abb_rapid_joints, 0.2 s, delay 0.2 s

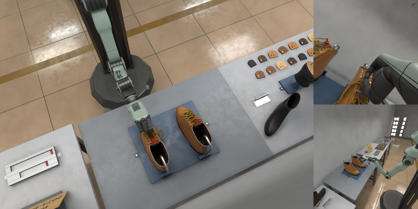R joints -7 21 115 5 -52 0, 763 130 156, 70 19 -69, 69 8 72, 0, tips 22 47 129, 25 65 131, 8 54 79, -14 50 71. Torso joints 460. Camera 1082 100 1236, -38 8 -92, 23 97 -2
MoveAbsJ [-7.4,20.6,115.0,5.4,-52.2,0.2], vmax, fine, tool0;
g_MoveTo 0.0;
Set_thumb [22.0,47.5,128.8];
Set_index [24.8,64.8,131.3];
Set_middle [8.3,53.5,78.8];
Set_ring [-13.6,50.0,70.7];
Set_torso [460.0];

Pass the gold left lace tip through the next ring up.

MoveAbsJ [-5.7,20.2,113.8,10.5,-52.1,-1.2], vmax, fine, tool0;
g_MoveTo 0.3;
Set_thumb [23.1,50.9,127.0];
Set_index [25.8,61.2,128.9];
Set_middle [8.3,53.5,79.8];
Set_ring [-13.6,50.0,70.8];
